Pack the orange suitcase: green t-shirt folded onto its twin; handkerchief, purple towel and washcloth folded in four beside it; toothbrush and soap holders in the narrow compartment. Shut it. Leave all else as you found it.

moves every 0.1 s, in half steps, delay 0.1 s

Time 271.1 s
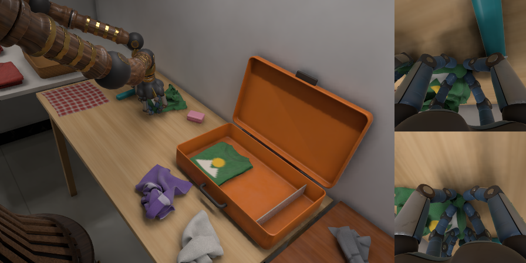C537 R464707560511598514408505539028t500475678i522500675m500523677r478500675e446603452 L451707591518598498409517538024t500522675i524500677m500479675r476500677e345597567

R499504496t500499501m500503502 Li502500501m500495503r497500502
Rt500501501i504500503r496500503 L500504497t500504503i501500501m500496503r499500501
Rt500502499i501500501m500499500r499500501 Lt500503502i497500499m500499501r502500499
Rt500509496i493500498m500490496r508500497 L500504497t500496499i487500494m500509496r512500495
Rt500513493i486500493m500483491r515500492 Lt500490495i479500489m500517491r520500489
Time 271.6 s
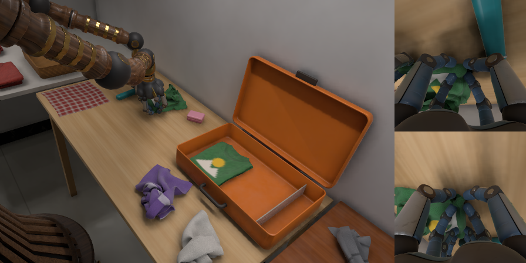C537 R464707560511598514408505539028t500475679i522500676m500523677r477500676e446603452 L451706591518598498409517538024t500522676i524500678m500478676r476500678e345597567

R500504497t500512494i485500492m500483491r516500492 Lt500488494i479500488m500520489r521500488
Rt500513492i481500488m500480487r521500488 L499500496t500487492i478499486m500522486r521500487
Rt500511494i485500491 Lt500489494m500521487
R499502493m498483490r518501490 L499502496
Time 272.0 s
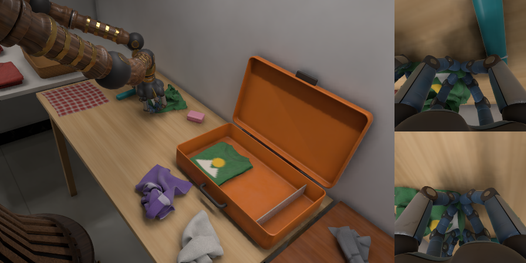C537 R464707561511598514408505539008t500485673i511500671m502513673r484499673e446603452 L451707591518598498409517538011t500515673i514503673m500485673r486500673e345597567

R499504493t500509495i489500493m497486491r516500490 Lt500491495i482497488m500520488r518500489
Rt500508496i490500494m497487492r515500491 Li483497489
R500504494t500507497i491500495m497488493r514500493 L497504497t500492496i483497490m500518490r517500490
R500506494t500506497i493500496m497489494r513500494 Li484497491r516500491
Rt500508495i489500493m497486491r516500491 Lt500491495i482497489m500520488r518500489
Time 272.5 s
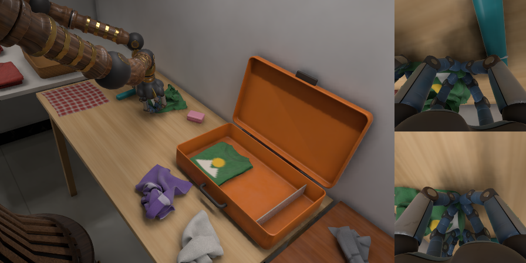C537 R464707561511598514408505539006t500486674i511500671m503512673r484500673e445603452 L451707591518598498409517538011t500515673i513503673m500485674r486500673e345597567

Rt500512493i484500490m497481488r521500487 Lt500489493i479497486m500523486r521500487
Rt500513492i483500489m497480487r522500486 Lt500488493r521500486
Lm500523485
Rm497480486r522500486 Li479497486r522500486
R499504493t500513492
hold
R500506494 Li478497485m500524485
hold
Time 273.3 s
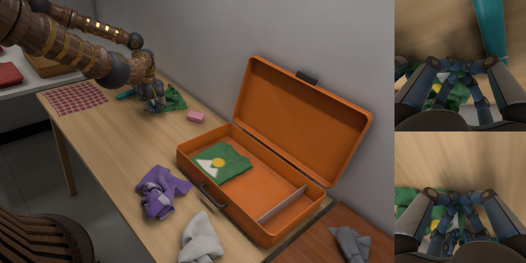C537 R464707561511598514408505539006t500486674i510500672m503512673r485500674e445603452 L451707591518598498409518538010t500514674i513503674m500485674r487500674e345597567

hold
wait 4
R500496492 L499496496
R500486492 L499486496
R500476494499500501500 L497476497500500503500t500487492
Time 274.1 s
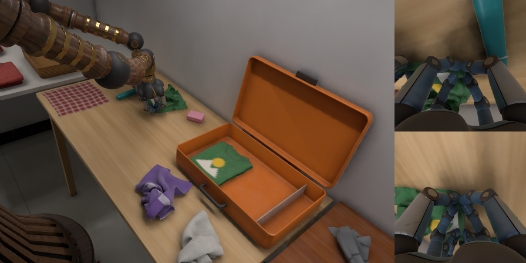C537 R464707560511598514408505539006t500486674i510500672m503512673r485500674e446603452 L451706591518598498409517538010t500515674i513503674m500485674r486500674e345597567

R499464493 L497464500
R499452493499498501500t500511494i486500491m498482489r519500489 L497452497500500503500
R499448493497498503500t500508496i490500494m498486492r515500492 L496446496
R499444493497498503500t500507496i491500495m498487493r514500492 L494442494499498504500
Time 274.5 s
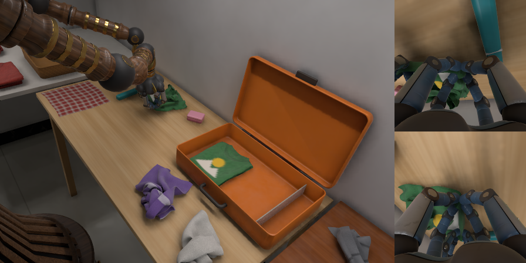C537 R464700560510599514408504539006t500486674i510500672m502512673r485500674e449603449 L451699591516599498409516538009t500514674i512504674m500485675r487500674e343595570

R499442493497496503500t500509495i489500494m498485491r516500491 L494440494499496504500e501474518
R499440490496494504500t500511493i486500491m498482488r520500488 L493440490499494504500e499472518
R500440486496492504500t500514492i483500489m498479486r523500486 L490440487497494506500e499476516
R499440484497490506500t500515490i481500487m498477484r524500484 L489438483497494506500e499476516
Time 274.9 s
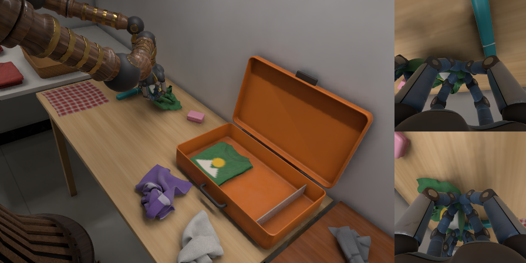C537 R463687559508599512407503536006t500486675i510500672m502512674r485500675e454601446 L450687589514599498407514535009t500514674i512504674m500485675r487500674e340590574

R499440482496490504500 L489438480497492506500
R499440482496492504500 L489440480500490506500r522500485
R499442482496492504500 L487442479500492506500
R500444480496490501500t500515491e523476500 L490442479499492504500
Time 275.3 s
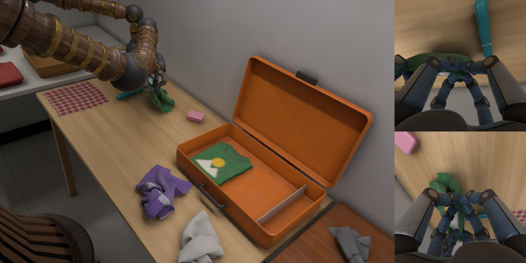C537 R463674556504599510404501529006t500487675i510500672m502512674r485500675e459599443 L447674586511599498405511529009t500514674i512504674m500485675r487500674e337585577

R503444480496492501500 L493442479500492503500
R506446480497492503500 L496444476500492503500
R507446479499492501500 L497444475500492503500e506478508
R510446473499494499500 L500446472501494501500e510476510
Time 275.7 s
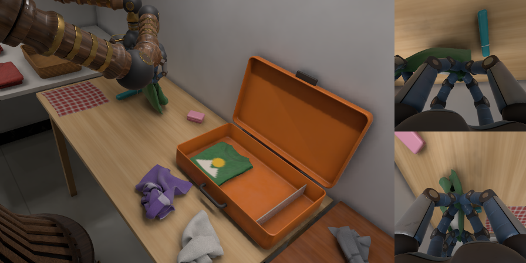C537 R463662552502600509403500523005t500487675i510500672m502512674r485501675e464596441 L446662581509600498403509523009t500514674i512504673m500485675r487500674e335582580

R511448472499494499500 L504448467500494500500e513480507
R513454470497494500500 L506450466499494501500
R514456472497494500500r525499484 L507452467501494501500
R513462473499494501500 L507460470501496501500
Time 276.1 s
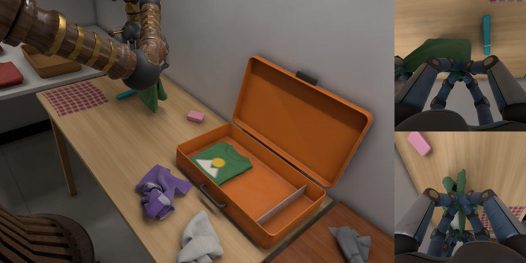C537 R465650547503600508402501518005t500487675i509500672m502512674r485501675e468593437 L446651575509600499402509518009t500514674i512504673m500485675r487500674e336577581

R511468477499496501500 L507468476499496501500
R510476482m498477484 L506476480
R507482484499498499500 L504482484501498501500
R501490490 L501488490
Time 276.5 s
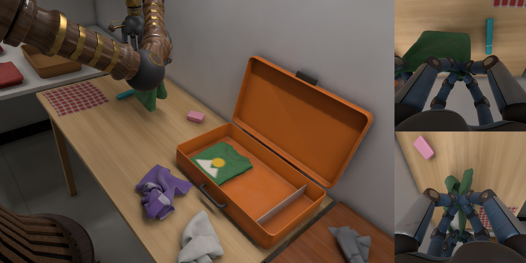C537 R468643542502600508401501515005t500488675i509499672m502512674r485501675e471592434 L448644570508600499401508515009t500514674i512504673m500485675r487500674e338575582

R500496494 L499494496500500500500
hold
hold
L499498496
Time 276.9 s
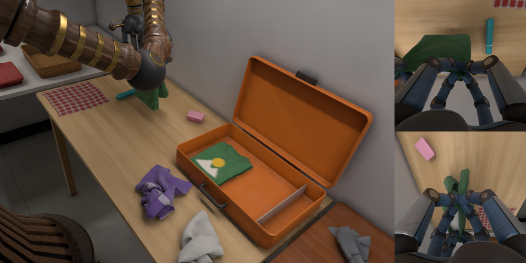C537 R468642541503600507401502514005t500488675i509499672m502512674r485501675e472592433 L448642569508600500401508514009t500514674i512504673m500485675r487500674e339575582

hold
hold
hold
hold
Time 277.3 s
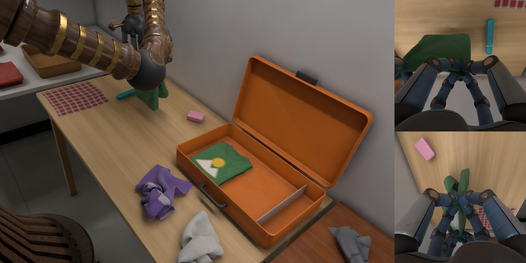C537 R468642541503600507401502514004t500488675i508499672m502511674r485501675e472592433 L448642569508600500401508514009t500514674i512504673m500485675r487500674e339575582

hold
hold
hold
hold
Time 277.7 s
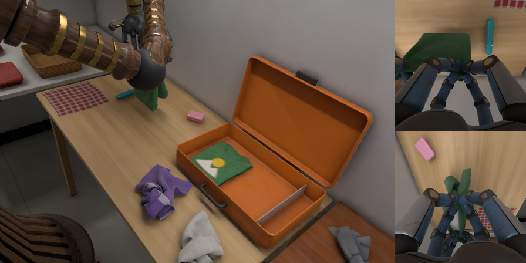C537 R468642541503600507401502514004t500488675i508499672m502511674r485501675e472592433 L448642569508600500401508514009t500514674i512504673m500485675r487500674e339575582

hold
hold
R510494487 L508492489
R523488477501500499500 L521488476501500499500
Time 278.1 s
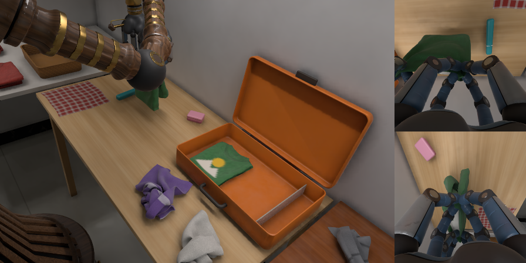C537 R468642541503600507401502514004t500488675i508499672m502511674r485501675e472592433 L448642569508600500401508514009t500514674i512504673m500485675r487500674e339575582

R537482466503500497500 L535482465503500497500e540490494
R545478458503498497500 L544478456503498497500e549486493
R549476453503498497500 L548474452504498496500
R549476453503500497500t500512492i485501490m498480487r522499486 L551474452
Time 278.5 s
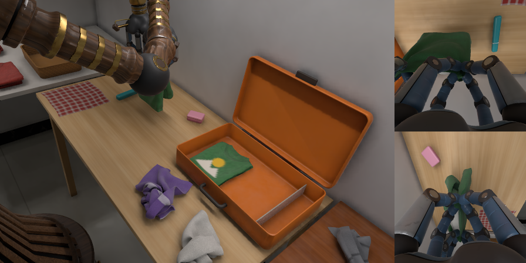C537 R476639535505599509401503514004t500488675i508499672m502511674r485501675e475592427 L455639562510600501401509514009t500514674i512504673m500485675r487500674e346573581

R548476455503500497500t500510494i488501493m498483490r519499489 L549476453503500497500
R547476459501498496500t500505497i496501498m498491495r511499494e521488465 L547478453504498496500
R537480466t500503498i498501499m498493496r509500495e518486473 L537480463
R525486475501500499500r510500495 L524484473501500496500
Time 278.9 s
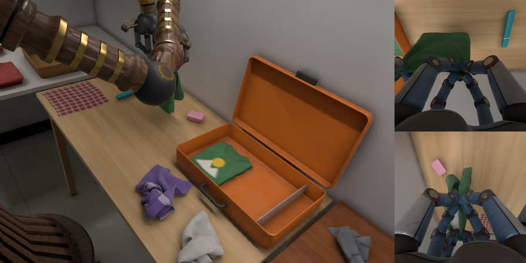C537 R487634526507599511401506513005t500487675i509499672m502512675r484500676e480591417 L466634552512599504402511513009t500514674i512504673m500485675r487500674e357571577

R513492487t500504498 L511492486
L503496494
L499498499
hold
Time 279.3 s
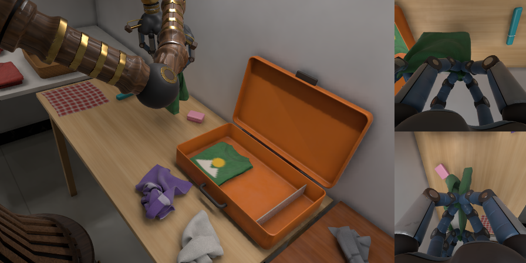C537 R491632523507599512401506513005t500487676i509499672m503512675r484500676e481591414 L470632549514599504402513513009t500514674i512504673m500485675r487500674e361570576

hold
Ri497501499
hold
B500498500
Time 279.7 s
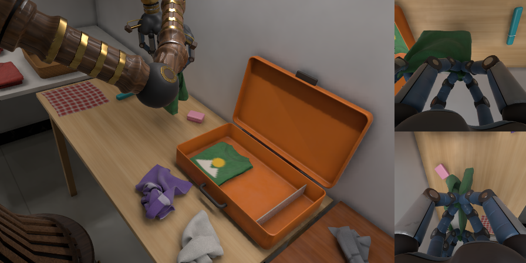C537 R491632523508599512401506513005t500487676i509499673m503512675r484500676e481591414 L470633549514599504402513513009t500514674i512504673m500485675r487500674e361570576

B500492500
B500482501
B500472501
B500463501
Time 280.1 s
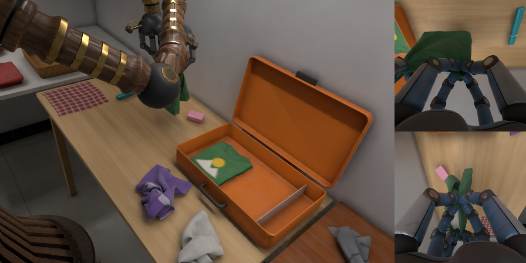C537 R492632521508599511401506513005t500487676i509499673m503512675r484500676e484591411 L472633547514599504402513513009t500514674i512504673m500485675r487500674e363570573

Rt500507496i494501496m497489494r514500492 B501455501
Rt500504498i497501498m497492496r511500495 B501448501
B501444502
B500440502
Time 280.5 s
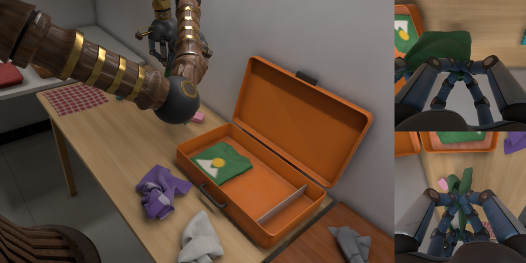C537 R505632505508599512401506513005t500487676i509499673m502512675r484500676e496591396 L484632531514599504402513513009t500514674i512504673m500485675r487500674e375570558

Rt500505497i496501498r511500494 B500438502
Rm497491495 B501437502
B501438501
B500440501
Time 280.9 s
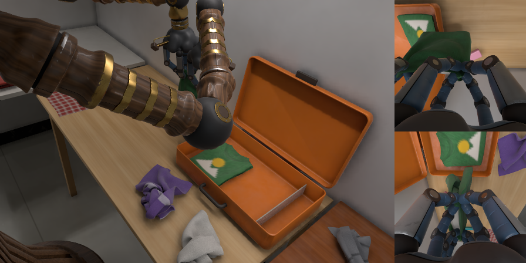C537 R521632485508599512401506512005t500487676i509499673m502512675r484500677e513591376 L500632510514599504402513512009t500514674i512504673m500485674r487500674e391571537

B501444502
B501450502
B500457501
B500465500
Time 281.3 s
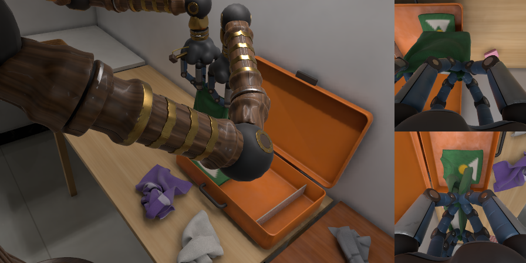C537 R537632465507599512401506511005t500487676i509499673m502512675r484500677e529591357 L516632491513599505402513512009t500514674i512504673m500485674r487500674e406570517

B500474501
B500483501
hold
hold
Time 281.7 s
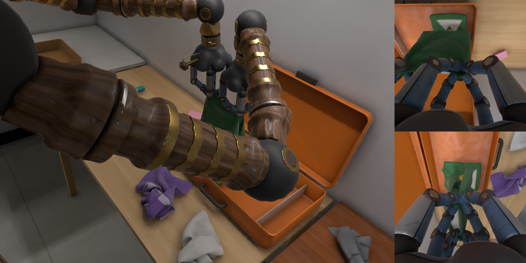C537 R544632456507599512401506511005t500487676i509499673m502512675r484500677e537591348 L524632482513599505401513511009t500514674i512504673m500485674r487500674e413570508

hold
hold
hold
hold
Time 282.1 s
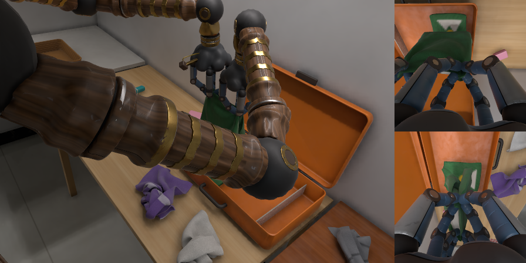C537 R544632457507599512401506511005t500487676i509499673m502512675r484500677e537591348 L523633483514599504402513511009t500514674i512504673m500485674r487500674e413570508

hold
hold
hold
hold
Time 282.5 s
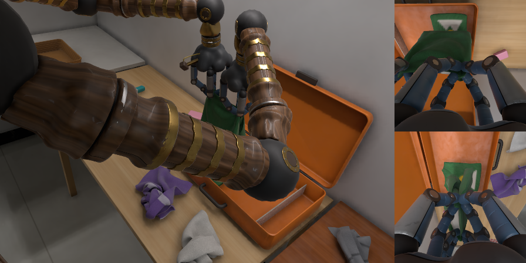C537 R544632456507599512401506511005t500487676i509499673m502512675r484500677e537591347 L524632482514599504402513511009t500514674i512504673m500485674r487500674e413570507

hold
hold
hold
hold
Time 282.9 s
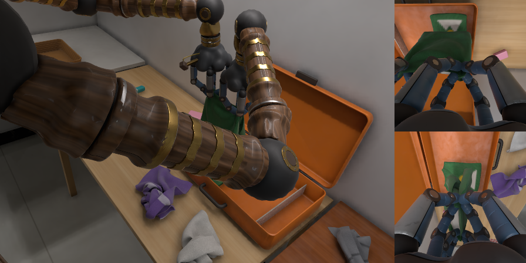C537 R544632457507599512401506511005t500487676i509499673m502512675r484500677e537591347 L523633482514599504402513511009t500514674i512504673m500485674r487500674e413570508

hold
R499498499 L499498499
R503498503 L503498503
R510498507501500499500 L510498507501500499500
R517500511 L516500513
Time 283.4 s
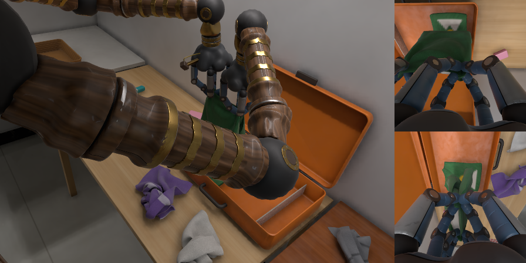C537 R545632457507599512401506511005t500487676i509499673m502512675r484500677e537591348 L524632483514599505402513511009t500514674i512504673m500485674r487500674e414570507

R520500514503500497500 L520500517503500497500
R525502517t500506497i495501497m498490494r513500493 L524502518
R528506520503500497500t500508496i492501495m498487492r516500491 L527504521503500497500
R530510521504500496500t500506497i495501497m497490494r513500493 L530506521504500496500
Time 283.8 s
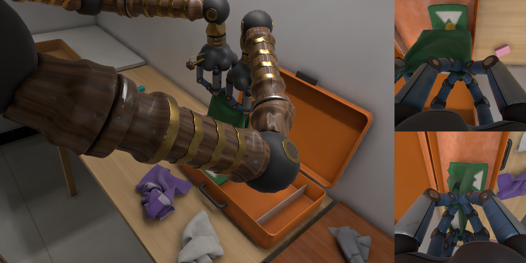C537 R550633461509599513401507511005t500487676i509499673m503512675r484500677e537589350 L530633487515599506402514512009t500514674i512504673m500485675r487500674e416570506

R528510520504500496500t500508495i491501495m497486492r516500491 L528510523503500494500
R527512518504500496500t500511494i488501493m497483490r519499489 L527512521503500494500e520496491
R527514518504500496500t500513492i485501491m497480487r522499486 L524514518
R524516516504500496500t500515490i482501488m498477484r525500483 L520514517503500497500
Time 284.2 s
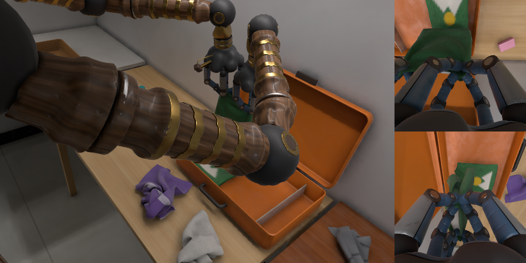C537 R557636466511598516401509511004t500487676i508499673m502512675r484501677e537587353 L537636492518598508402517512009t500514674i512504673m500485675r487500674e420569505

R521518513t500517489i480501486m498474482r528499481 L518518516503500497500
R518524510503500497500 L516522513503498497500
R514528508 L513528510
R511534506503500497500 L511534508503500497500
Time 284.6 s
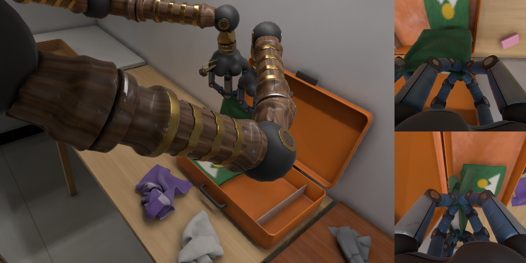C537 R562641470512598517401511511004t500488676i508499673m502511675r485501677e536587355 L541641496519598509402518511009t500514674i512504673m500485675r487500674e423570503

R511538506 L511538508
R511538508 L511536508
R514534508503502497500 L513532510503500497500
R517524511 L516524513e516502487
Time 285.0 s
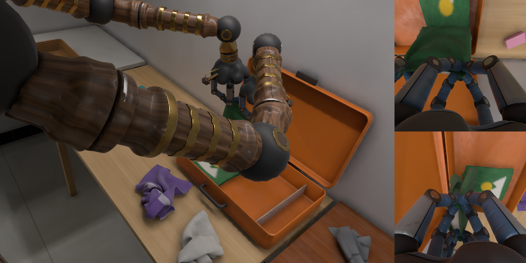C537 R565650472513597518401511512004t500488676i508499673m502511675r485501677e534589357 L544650498520598510402519512009t500514674i512504673m500485675r487500674e426574500

R517516514501500496500 L516516516503500497500
R517510514501500496500 L517510517504500496500
R518508513504500496500 L517506514
R516504510 L514502511501500496500
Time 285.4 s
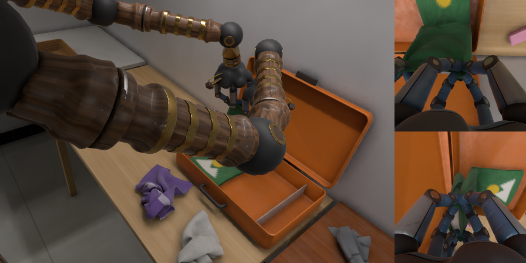C537 R570654476516597519402513512004t500488676i508499673m502511675r485501677e533588360 L549654502522597512403520512009t500514674i512504673m500485675r487500674e428574498

R510500507 L510500507
R504498501 L503500503501500499500
R500498497501500499500t500515490i483501488m498477484r525500483
Rt500509495i490501494m498485491r518500490
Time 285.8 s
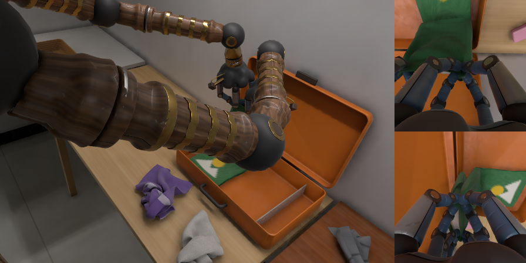C537 R572654478516597520402514512004t500488676i508499673m502511675r485501677e533587362 L551654504523597512403522512009t500514674i512504673m500485675r487500674e430574496

Rt500505497i496501498m498491495r512499494
R499498499
hold
Rt500506497m498490494r513500493
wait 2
